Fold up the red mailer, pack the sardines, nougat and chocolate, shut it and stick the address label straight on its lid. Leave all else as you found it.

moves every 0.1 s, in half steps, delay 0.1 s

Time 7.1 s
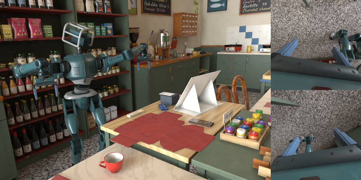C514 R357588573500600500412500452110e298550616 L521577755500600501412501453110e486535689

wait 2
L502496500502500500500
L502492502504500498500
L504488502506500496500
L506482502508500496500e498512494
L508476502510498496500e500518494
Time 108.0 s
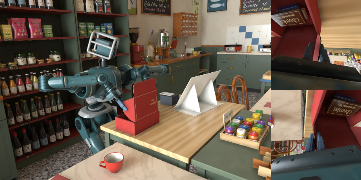C514 R482599530561579489518500598011e373560532 L527600578516579441597500525024e558568673

R466502487498434500500 L513500534500564500500
R466502485498434500500 L513500534500564498500
R471502483498436500505 L515502530500564498504
R481506479500440500500e522488491 L521506521500560500500
R495510474500446500504e538478485 L528508507498552500504
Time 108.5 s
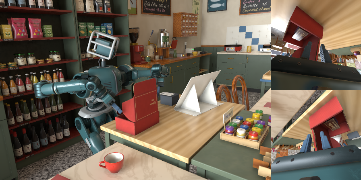C514 R474600525557578526459500591029e371564532 L531600586479579442594500467028e559575689

R511512468500456498500e553482480 L532514491498544500500
R523518465500462498503 L535518479498540500504
R527520463500464498500 L539518473498536502500
R525518467502466498500 L537518475498532502500
R517510480500478498500 L522512487498520500500
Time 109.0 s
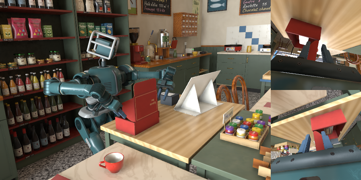C514 R479604516544577546428500569036e389561527 L541604581458577452576501435036e559581680

L506504496498508500500
R500498500
R500500498500502500500
hold
hold
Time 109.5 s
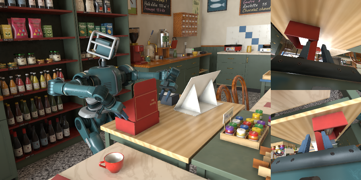C514 R480605515543577548426500567036e391561526 L541605581456576453573500432036e559581679

hold
R498500500
L502498500
R498500500
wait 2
R518500513504500496511 L489500482496500502512
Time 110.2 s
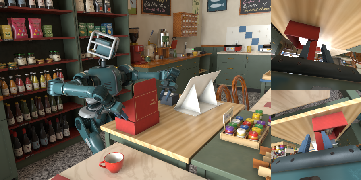C514 R480605515543577547426500567036e391561526 L542604581456576453573500432036e559581679

R537500527506500494519 L477502463492500506519
R541502533508498492500 L471502459492498510500
R535502533508498492500 L471500465492498510500
R529500535510500490500 L469500469490500510500
R527500537512502488500 L467502471488500512500
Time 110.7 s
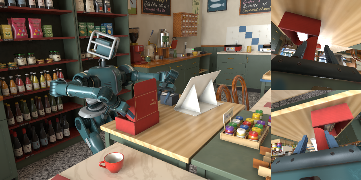C514 R488605522547570553425500567055e394563525 L535605572452570447574500433055e558585674

R527500537514502486500 L465502471486500512500
R529502537514500486490e504508498 L467502471486500512489
R529502533512500488500 L471500469486500512500
R527500525512500488483 L479500471488500512476
R520500513508500492500 L493500480
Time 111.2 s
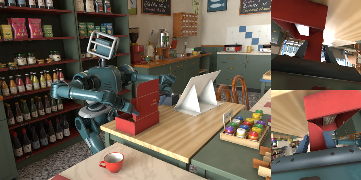C514 R496605532555557561426500567041e396566525 L527605564444557439573500432042e556591670

R514502500502500496483 L502500488498498502481
R510500496 L504500492
R506500494500500500490 L504500494500500500490
R506500494500500500490 L506500494500500500491
R506500494500500500493 L506500494500500500493
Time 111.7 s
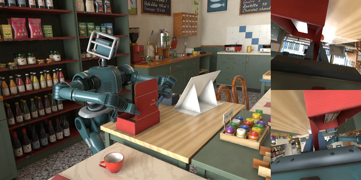C514 R499605532556554562426500567011e398567524 L527605561443555438574500432011e556592668

R504500496 L504500496
hold
hold
hold
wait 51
R496500502498502500508 L500500502500498500508
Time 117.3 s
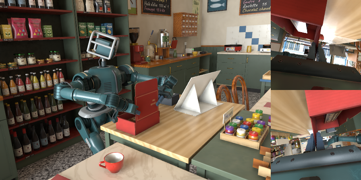C514 R500605531556554563425500567007e399567524 L528605561443555439573500432007e556592668

R492500504498502502522 L498500506500498498522
R492500504 L496500508
R490500502498500502524 L496500508502500498526
R484500496496500504500 L502502514506500496500
R476498485492500508513 L509500524508500492516e508478516
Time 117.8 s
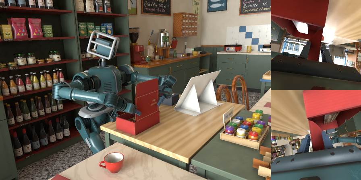C514 R497605532555557561426500567043e396566525 L527605563445557440574500432042e556591670

R465494471486500514500 L525496535512500486500
R457488461479500519500 L535494543519500483494
R461468461471502521500 L539494541518500485500
R473442469465502521505e496446514 L539502533514500488485
R486418484461502519500e508434516 L533516519504500496500
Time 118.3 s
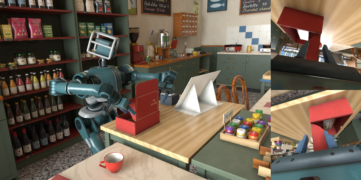C514 R487598522545577545426504568055e393558527 L536604573453572448574500432036e558583675

R498404494460504515504e511432520 L526528503496500504482
R504398500458504513500e517432523 L518534489494498506500
R508398504458506513503e521428529 L515538480494498506486
R516406516454508511500 L509542472496496504500
R525416533450510510504 L501544464498494502492
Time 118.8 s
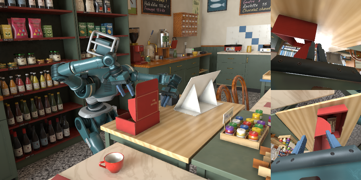C514 R489571523536593507429523566062e397538534 L541614570451567445575500434006e558589674

R535432549452512509500 L491540462498494500500
R544448561458512507500 L487540466
R556468568472508505500e559442550 L481536471500496500500
R566484574486502502500e567454546 L475532475
R572496578 L484520486
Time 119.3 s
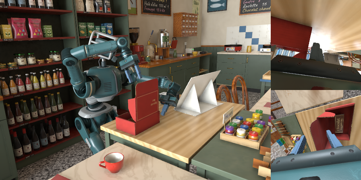C514 R502559540530592473432540561066e412521547 L537624561453567443577500436000e555594667

R574500580500500500500
R576502580500500500500 L500500500
R570502574
R543502545
hold
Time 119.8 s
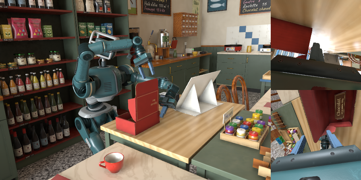C514 R520559559529592472432540561066e430518557 L536625561453567443577500437000e555594667

hold
hold
R506518494506500504500e510504498 L494502502
R510536488510500510500 L486504502500502500500
R512544484512500514500
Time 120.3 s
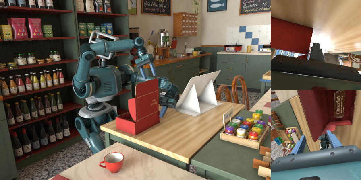C514 R521563558526594476431535563066e433519557 L534625561453567443577500436000e555594667

R510540486512502514472 L496502500
R504524494510502510500
R498510500506500506460
R496504502504500504460
R498502504504500504463
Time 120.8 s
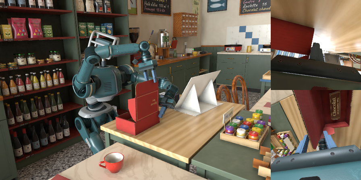C514 R522569557517597483429524566038e438523555 L534626561453567443577500436000e555594667

hold
hold
hold
R500502500500500500489
hold
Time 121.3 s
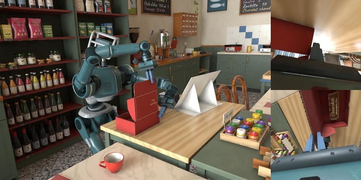C514 R521569557516597485428522566004e438524555 L534626561452567443577500436000e555594667

hold
hold
hold
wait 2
R494504504484500484500
R488506510471500467500
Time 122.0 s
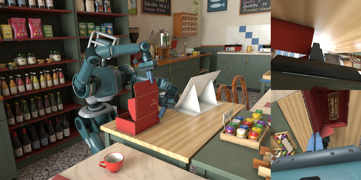C514 R521569557520596481429527565002e436522555 L534626561452567443577500436000e555594667

R484510514465500463500
R486512512465500463500e443464520
R488514512465500463500
R486516512465500465500e469478521
R486516512465500467500e486492506
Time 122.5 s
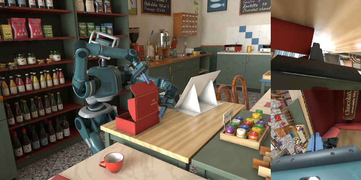C514 R517572561551572453447569549002e421514559 L534626561452567443577500436000e555594667

R486518512467500467500e504504496
R488518510467502467500e520500507
R490520510465502465500
R492520508465502467500
R494520508467502467500
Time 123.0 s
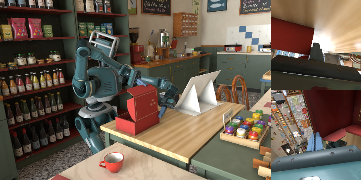C514 R513576564569533436476595522002e427513562 L534626561453567443577500436000e555594667

R494520506467502467500
R492522508469500471512
R488526512488500488500
R484532516508500508522
R479534519515502518500
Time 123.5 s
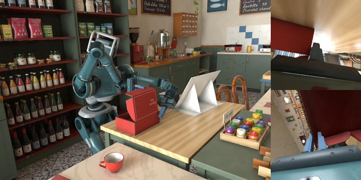C514 R510582567574509433494600506024e442517568 L534626561453567443577500436000e555594667

R479538521519502523506e488498494
R477542521523500527500e480496487
R473542525527498531500
R469544529531500533500
R469546529533500535500
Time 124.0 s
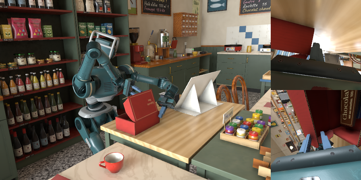C514 R503592574567540438470591527031e437517563 L534626561453567443577500436000e555594667

R471550527535500537500
R473554525535500537500
R477554521533500535500e491522468
R481554517531498533500e495526468
R488552510525500529500e503528470
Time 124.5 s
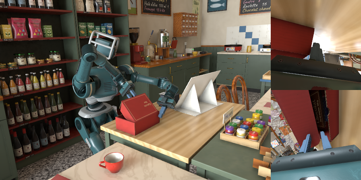C514 R496605581548575456444566551030e433521554 L534626561453567443577500436000e555594667

R494548506521500523500e511528474
R496540504514500514500
R498534502508500508500
R500532500
R500526500
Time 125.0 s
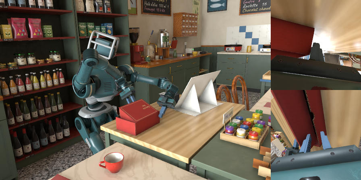C514 R494615583539585464437553557030e437527551 L534625561453567443577500436000e555594667

R496516506
R490504510
R486496514
R486492516
R486482516
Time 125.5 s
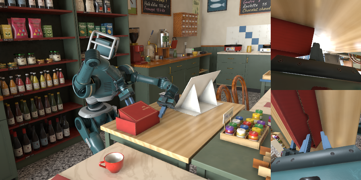C514 R491616586539585464437553557030e438526552 L534626561452567443577500436000e555594667

R486476514
R490484508
hold
hold
hold
R500480486506500506490
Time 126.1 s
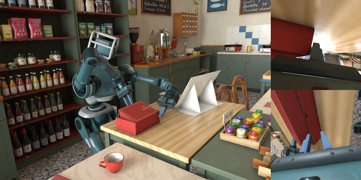C514 R488613587539585464437553557030e436525553 L534626561452567443577500436000e555594667

R501460472510498510480
R501452466512498512500e433504468
R503456466512498512486e445506474
R509464466512498512500
R513476466512498512495
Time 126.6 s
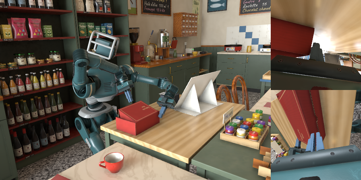C514 R490602579529592474431539561005e421526544 L534626561453567443577500436000e555594667

R521492469510500512500
R525504473508500510500
R523514481508500508500
R514520486506500506500
R506526494
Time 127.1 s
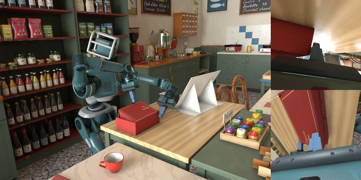C514 R495603572520596482428527564000e424532540 L534626561453567443577500436000e555594667

R500530500500500502500
R496532502
R498532502
R498530502
R498528502502500500500e508504500
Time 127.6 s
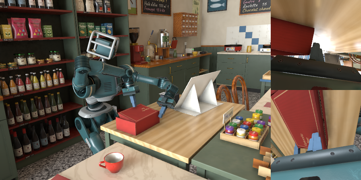C514 R494611573519596482427526564000e427535539 L534626561453567443577500436000e555594667

R498526502
R498524502
R498526502
R498524502
R500514500
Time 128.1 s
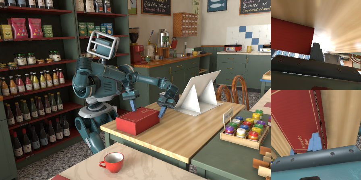C514 R494617573520597483428526564000e428536539 L534626561453567443577500436000e555594667

hold
hold
R498472502 L518490505500498500500
R492436500500498502500 L534476511
R477428479504486506500 L537450523502498498500
R455446457510472512500 L527432541506504494500
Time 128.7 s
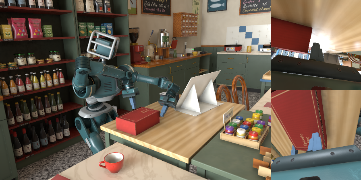C514 R493609573519597484426525562000e422534538 L539622563453567443577500437000e556591669

R440464434511460518500 L512442568516516484500
R430476422511450522500e411540469 L501462596527526473500
R426482422511448524500e423536480 L497474610531530467500
R432482428507454522500 L497474612531530465500
R457490455504472514500 L499474612529532465500
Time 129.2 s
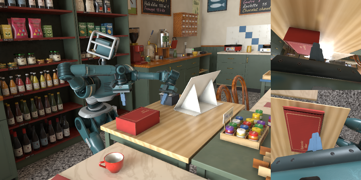C514 R475600554504600499404504528000e400544531 L541609586461586466564499423000e559578679

L499474612527532463500
L499474610523530461500
L497474608521530461500e497456546
L497478598519528463500
L499482584515524468500
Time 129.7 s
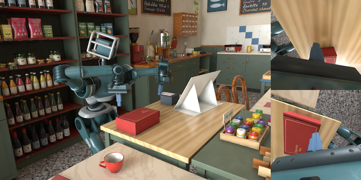C514 R472599550500600500402500520000e399545531 L540601616489599494539499408000e559567691

R500500500 L498490550509514482500e495482526
L500496516e498488512
hold
hold
hold
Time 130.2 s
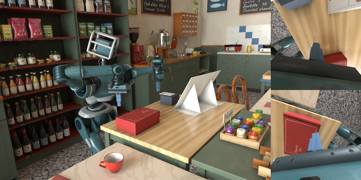C514 R472599550500600500402500520000e399545531 L540599624500600499531499405000e558564695

hold
L498502500
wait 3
B497498500
B490493500
B481485500
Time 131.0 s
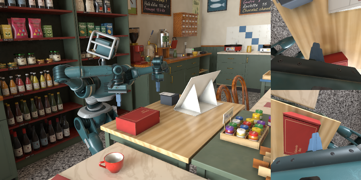C514 R470600550500600500402500520000e397545531 L538600625500600500531500405000e556564695

B472478500
B465473500
B461470500
B460469500
B462470500
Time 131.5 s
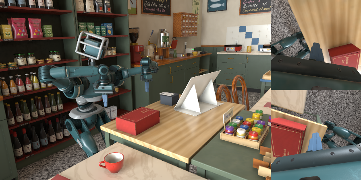C514 R446599552500600500402500520000e373545533 L513599626500600500531500405000e532564697

B467474500
B474480500
B483487500
hold
hold
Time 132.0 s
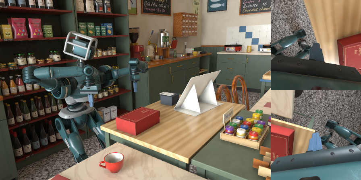C514 R430599553500600500402500520000e357545534 L497599627500600500531500405000e516564698

hold
hold
hold
hold
R525502467506512498510 L527506533482492493510
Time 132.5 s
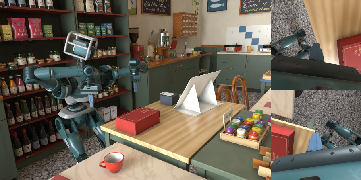C514 R431599553500600500402500520000e358545534 L498599627500600500531500405000e517564698

R550504432514524496512 L552510568464484489512
R560504422516528494500 L562512582456480485500
R560504420514528494512e540510495 L560512580457480483512
R560504420514528492500e544508497 L558510580459480483500
R560504420514528490504 L558510582459482481509
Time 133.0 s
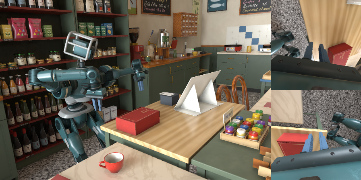C514 R446601533506599514410500544020e368548532 L513603648517592464544460420020e500574740

R561504418514528490500 L557512584461482479500
R561504418514528490500 L557512586463482479512
R558504424512528490500 L557510586463482477500
R550504437508524490500 L555508588465480475500e362538550
R529502463504514492500 L553508592465478471500e371552530
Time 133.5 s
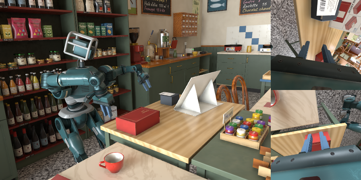C514 R462602512519595523424499565024e384554532 L529606672544567440543426448041e460581764

R510500488 L551510590465478469500e381552516
L545508583469478467500e404556501
L538504571473480467500
L521504543483488479500
hold
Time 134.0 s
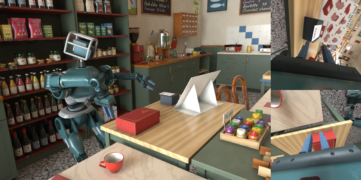C514 R463602511521595523425500566024e385555532 L539608692569534436525406477041e436595765

hold
hold
hold
hold
R504500498 L502498500
hold
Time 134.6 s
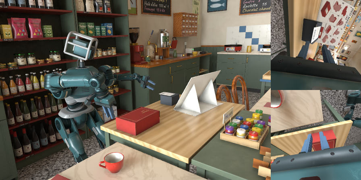C514 R464602511521595523425500567024e385555532 L539608692569534437525406477041e437595765

hold
hold
L510514488
L521528479500500500494
L525532477
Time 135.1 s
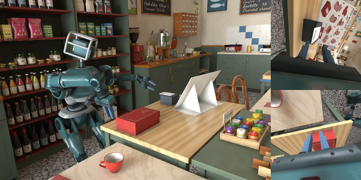C514 R464602511521595523425500566024e386555532 L542611689569534437525406477035e440594765

L525528477
L525522479e536506497
L523518479500500500494
L521514481
L521508481
